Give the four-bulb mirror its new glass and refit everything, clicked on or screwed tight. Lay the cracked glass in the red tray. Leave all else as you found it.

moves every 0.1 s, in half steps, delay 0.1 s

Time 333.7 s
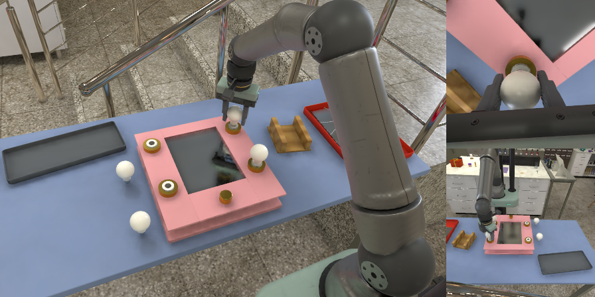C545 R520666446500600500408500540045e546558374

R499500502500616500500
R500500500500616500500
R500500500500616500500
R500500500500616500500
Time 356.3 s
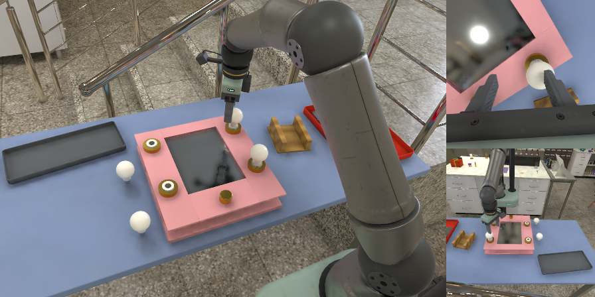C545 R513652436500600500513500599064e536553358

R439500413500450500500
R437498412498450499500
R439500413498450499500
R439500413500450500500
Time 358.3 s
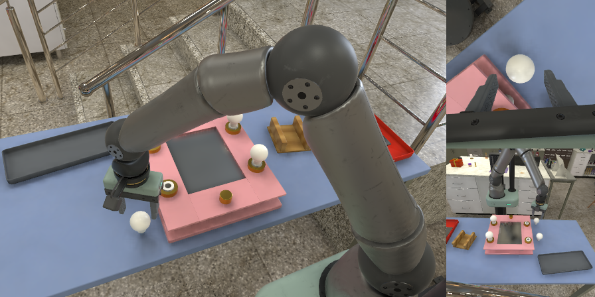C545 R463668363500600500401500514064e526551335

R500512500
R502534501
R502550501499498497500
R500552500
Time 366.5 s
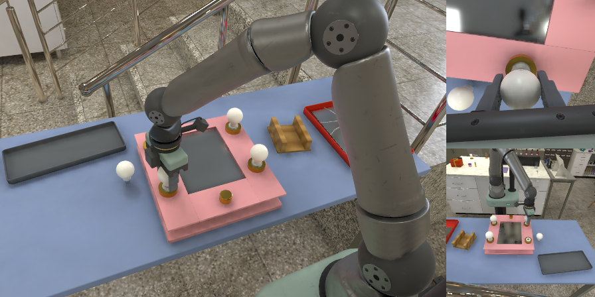C545 R477665385500600501539501408046e541549358

R504502500501614498500
R504502500501614498500
R503502499501616498500
R503502499501616498500
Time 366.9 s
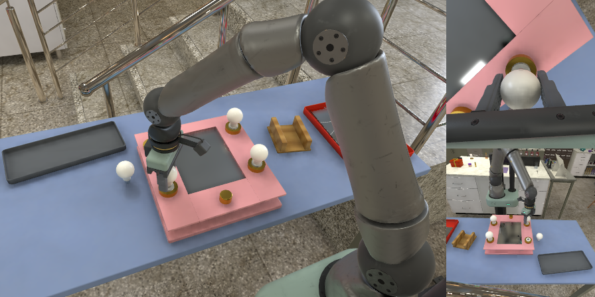C545 R477666385501600501464501407046e538549353

R503502499501616498500
R503502499501616498500
R503502499501616498500
R503502499501614498500
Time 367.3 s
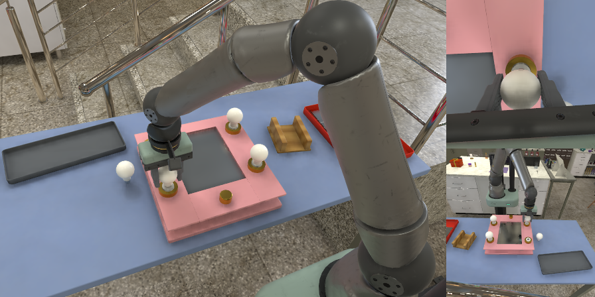C545 R477666386501600500405501469046e535549348

R503502499501614498500
R501502498501616498500
R501502498501616498500
R501502498501616498500
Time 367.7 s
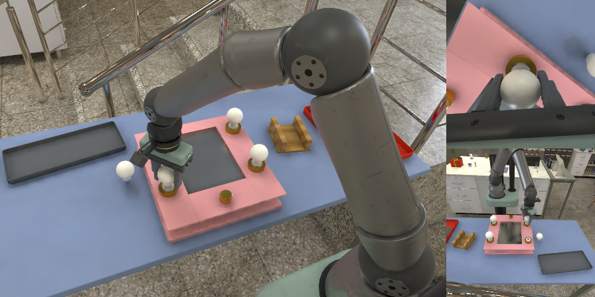C545 R477666385501600499422501562046e530549341

R501502498501610498500
R501502498498584499500
R500502500498552499514
R500502500501524498500
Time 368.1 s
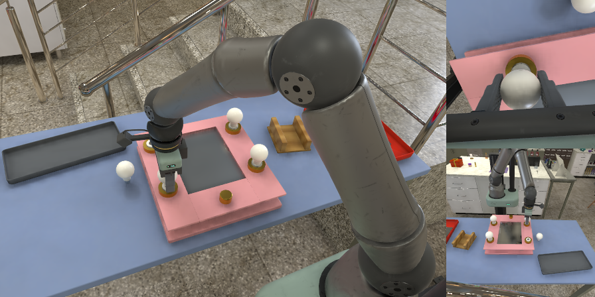C545 R477666385500600499481501598046e527550337

hold
hold
R500498500498492499500
R500500500498452499500
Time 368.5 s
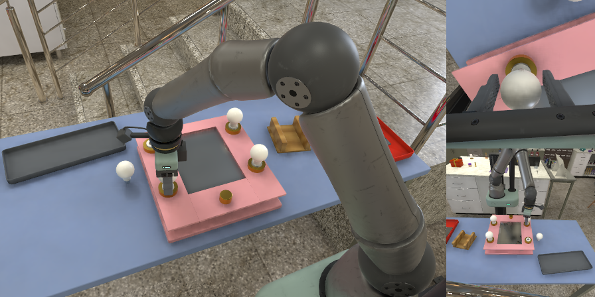C545 R477666385501600499488501599060e527550336

R500500500499408502500
R502500501499388502500
R502500501500384500500
R500500500500384500500
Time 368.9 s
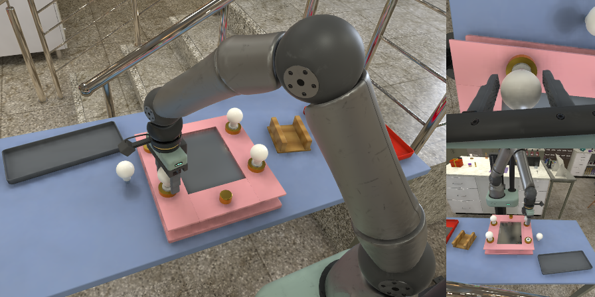C545 R477666385501600499436502577060e529549340

R500500500500384500500
R500500500498384499500
R499500502498384499500
R499500502500386500500
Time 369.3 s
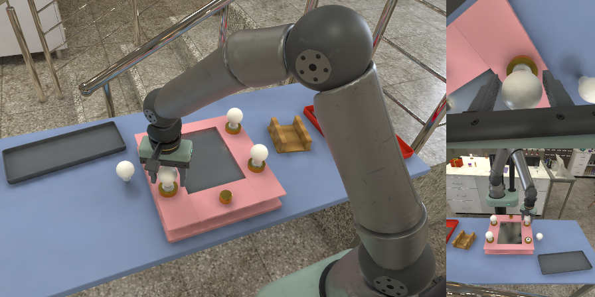C545 R477666385502600500401502488060e534549347

R500500500500386500500
R500500500498384499500
R500500500498384499500
R500500500499386502500
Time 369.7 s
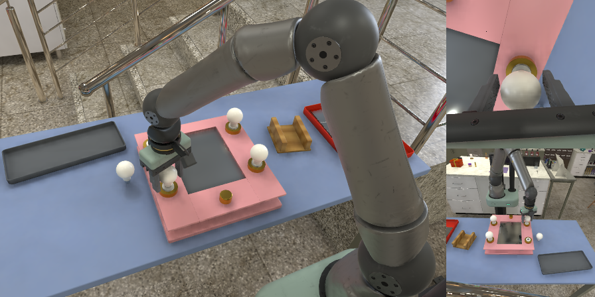C545 R477666386502600501446502416060e538549353

R500500500499386502500
R500500500500384500500
R500500500500384500500
R500500500498384499500
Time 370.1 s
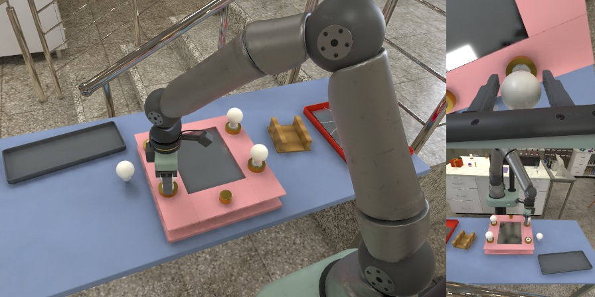C545 R477666386500600501520501402060e541549357

R500500500498384499500
R498500499500386500500
R501500498500386500500
R500502500500384500500
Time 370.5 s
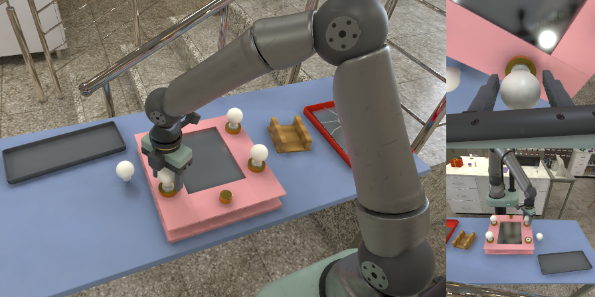C545 R477666385500600501593501462060e546552366

R500502500499384502500
R500500500497386501500
R500500500500386500500
R499500502500384500500
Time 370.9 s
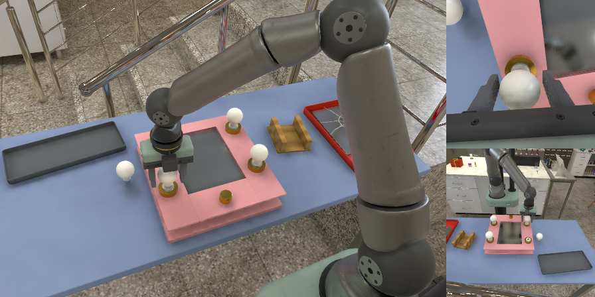C545 R477666385499600499593501537060e550555372

R500500500500390500500
R500500500500416500500
R501500498500448500483
R500500500498476499500
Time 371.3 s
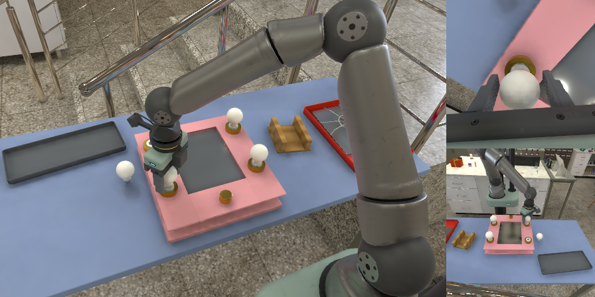C545 R477666385500600499535501593060e554560381

R500502500498492499500
hold
hold
R499502502500502500496
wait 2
R499502502500550500500
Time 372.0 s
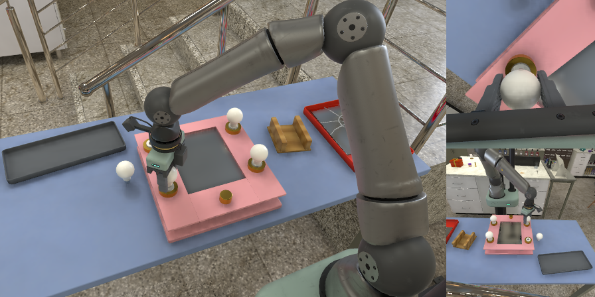C545 R477666385500600499529501596046e554560381

R499502502500598500500
R499502502500616500500
R499502502500618500500
R499502502502616501500
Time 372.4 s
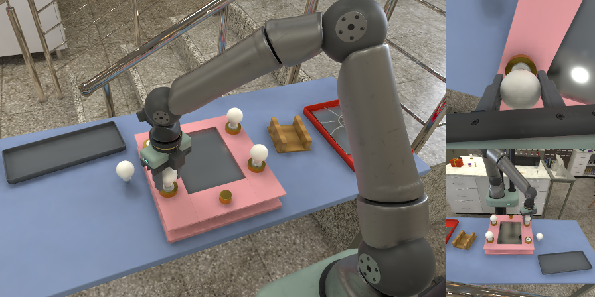C545 R477666385500600499583501556046e550555374

R499502502502616501500
R499502502500616500500
R501502503501616498500
R501502503503616499500
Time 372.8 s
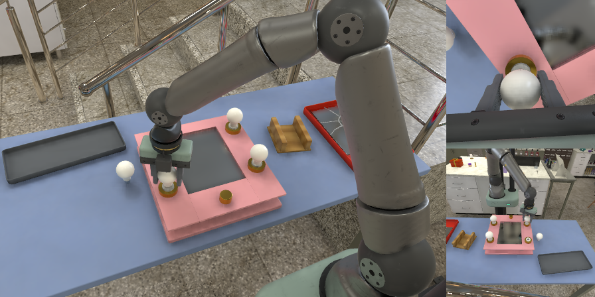C545 R477666385499600500598501482046e547552367

R501502503503616499500
R501502503501616498500
R502502501501616498500
R502502501501616498500
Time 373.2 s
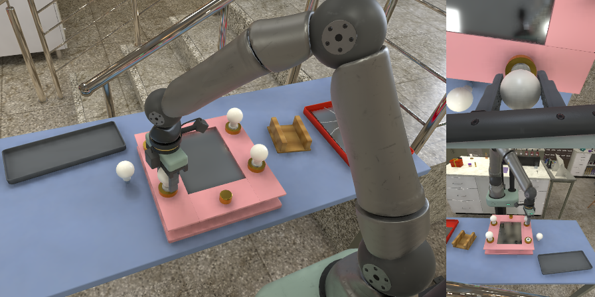C545 R477666385500600501539501408046e541550358

R502502501501616498500
R502502501501614498500
R502502501501616498500
R502502501501616498500
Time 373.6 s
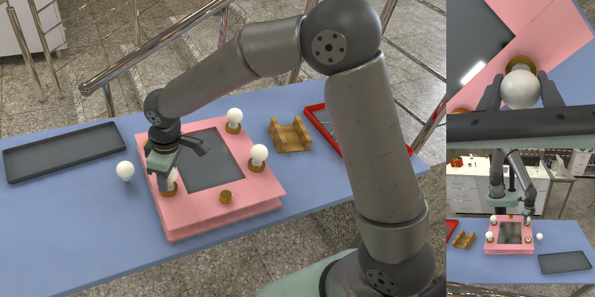C545 R477666385501600501454501411046e537549352

R502502501501616498500
R502502501501614498500
R502502501501614498500
R500502500501616498500
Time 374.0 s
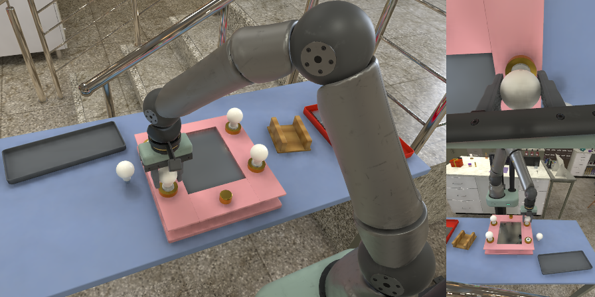C545 R477666385501600500405501468046e534549348

R500502500501616498500
R500502500501614498500
R500502500501616498500
R500502500501616498500
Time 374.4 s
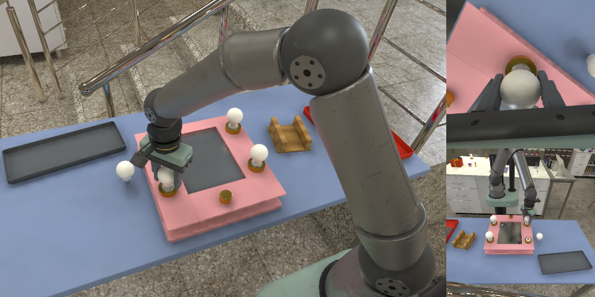C545 R477667385501600499421501562046e530550341

R500502500501610498500
R500502500499584497500
R500502500498552499514
R500500500500526500500
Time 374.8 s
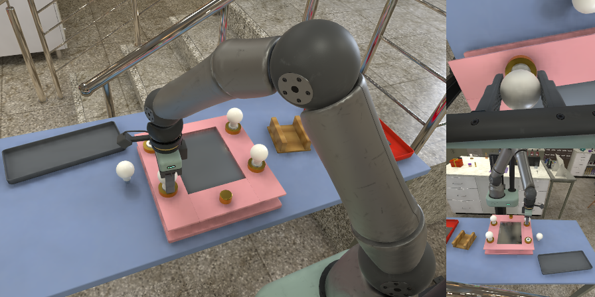C545 R477667385500600499477501597046e527550337

hold
hold
R500500500498490499500
R500502500498450499500
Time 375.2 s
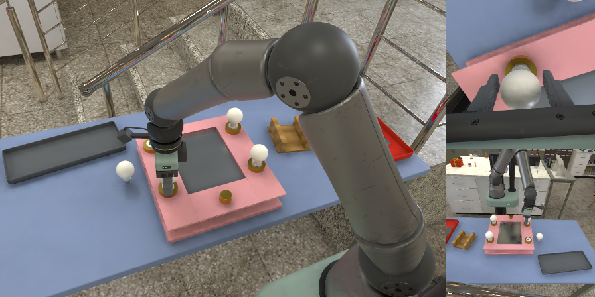C545 R477667385500600499488501599060e527550337

R500502500500408500500
R499500502500388500500
R500498500500384500500
R500500500500384500500
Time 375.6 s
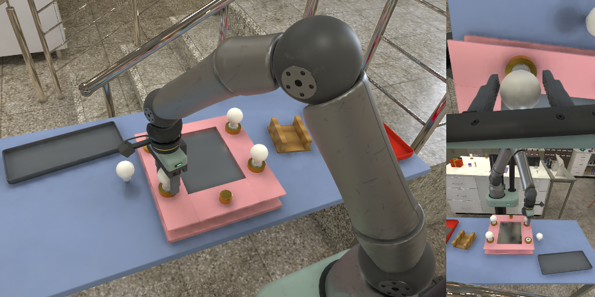C545 R477667385501600499435502576060e529550341

R500500500498384499500
R500500500498386499500
R500500500500386500500
R500500500499384502500
